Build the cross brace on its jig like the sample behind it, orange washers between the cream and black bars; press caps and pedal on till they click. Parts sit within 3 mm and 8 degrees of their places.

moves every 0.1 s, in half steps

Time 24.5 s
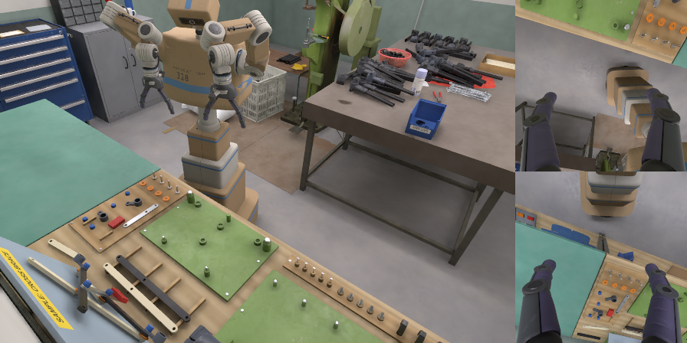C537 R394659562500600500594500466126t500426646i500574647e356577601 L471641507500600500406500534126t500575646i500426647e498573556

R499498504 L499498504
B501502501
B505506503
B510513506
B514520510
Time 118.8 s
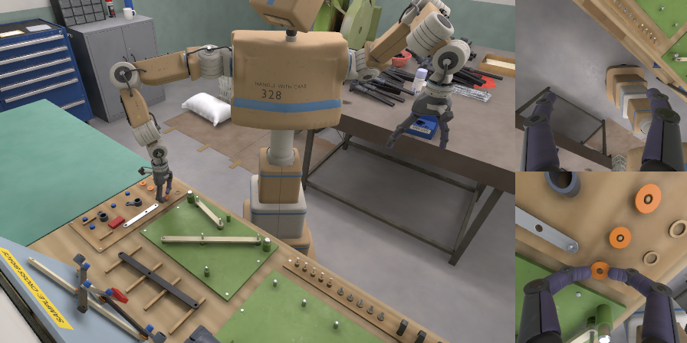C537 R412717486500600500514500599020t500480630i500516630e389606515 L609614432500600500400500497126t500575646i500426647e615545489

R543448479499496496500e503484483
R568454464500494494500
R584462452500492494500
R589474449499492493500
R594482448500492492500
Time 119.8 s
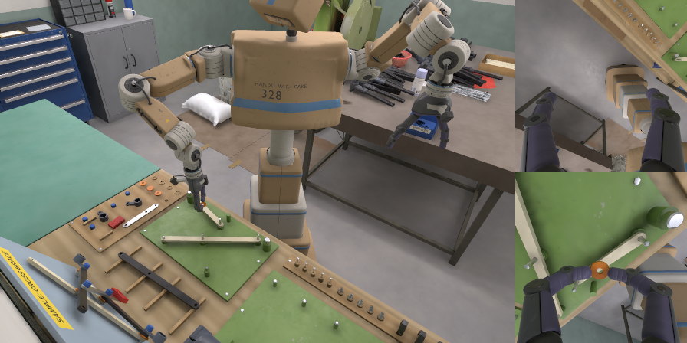C537 R455705462513599500501499600020t500480630i500516630e406606484 L609614432500600500400500497126t500575646i500426647e615544489

R595498446499492490500
R594498448499492490500
R592496449499492493500
R592496449499492493500
R591498450499494490500
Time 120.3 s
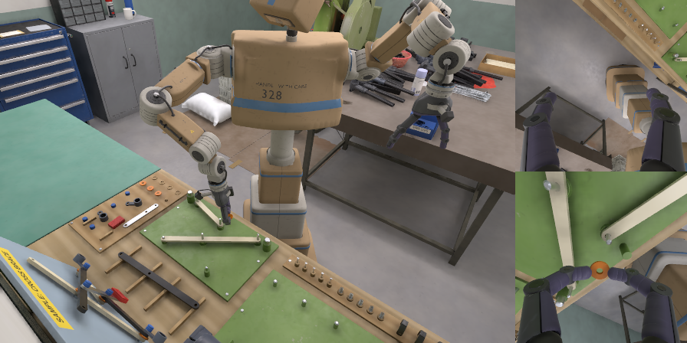C537 R481706447520598502494500600020t500480630i500516630e426610470 L610614432500600500400500497126t500575646i500426647e615544489

R592498449499494490500
R585498453499494493500
R573498458499494493500
R553500472499496496500
R532504484499498496500
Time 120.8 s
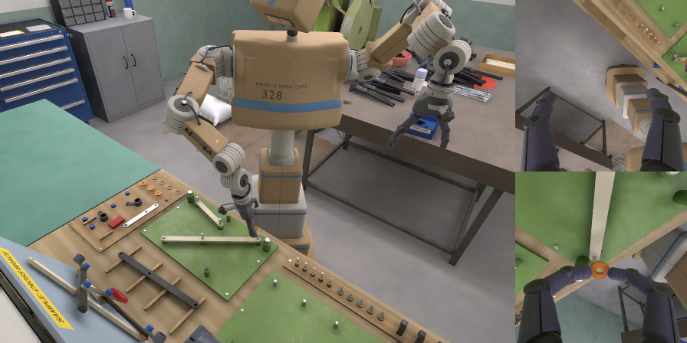C537 R502706435526596504488500599020t500480630i500516630e446612463 L610614432500600500400500497126t500575646i500426647e615544489

R513504493
hold
R499498501
hold
hold
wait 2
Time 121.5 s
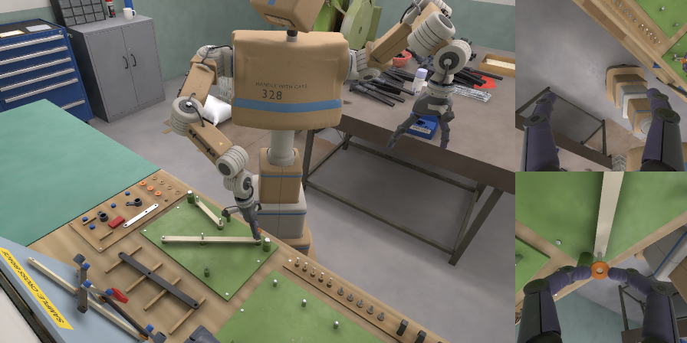C537 R504707434528596503488500599020t500480630i500516630e447613463 L610614432500600500400500497126t500575646i500426647e615544489

R496498504
hold
hold
hold
R499504501
R499512501500498500500
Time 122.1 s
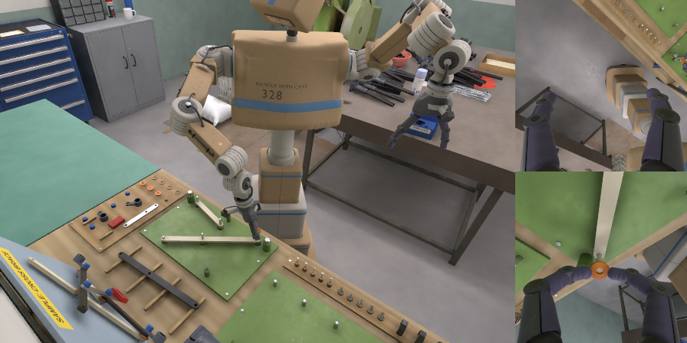C537 R503708434527596503488500599020t500480630i500516630e447613463 L610614432500600500400500497126t500575646i500426647e615544489

R499512501
R500508503
R501504504
R504502504500500503500
R504502504498500516500
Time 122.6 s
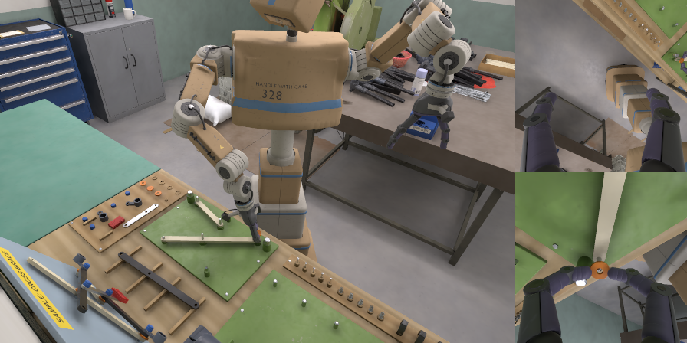C537 R503710434527596504487500599020t500480630i500516630e449615463 L610614432500600500400500497126t500575646i500426647e615544489

R503502503496500528500
R503506503496502537500
R503510503495502535500
R500514503496500523500
R497516503
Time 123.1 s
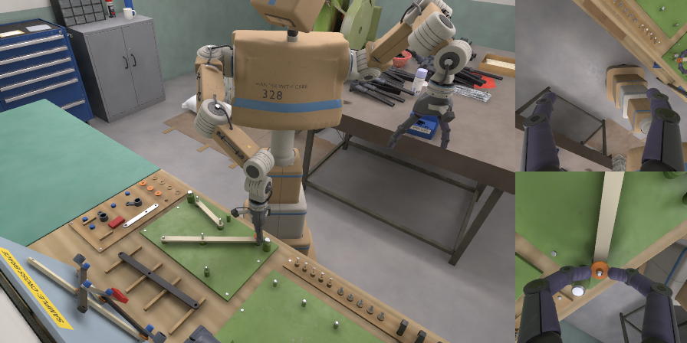C537 R504714434501600501488500599020t500480630i500516630e467615463 L610614432500600500400500497126t500575646i500426647e615544489

R497512503
R498510504
hold
hold
hold
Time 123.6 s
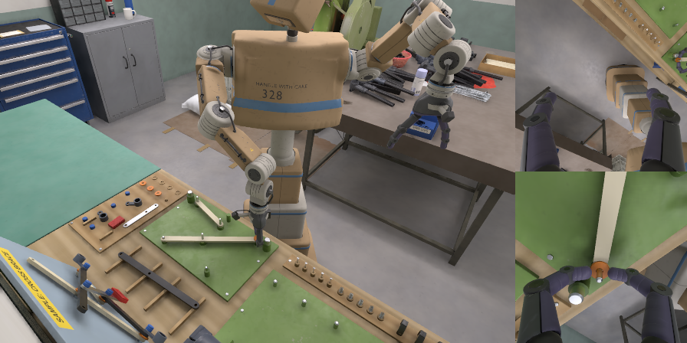C537 R504716434500600500487500599020t500480630i500516630e469617464 L610614432500600500400500497126t500575646i500426647e615544489

Rt500503499i500496499
Rt500499500i500499500
Rt500498500i500502500
Rt500495500i500505500
Rt500491500i500511500
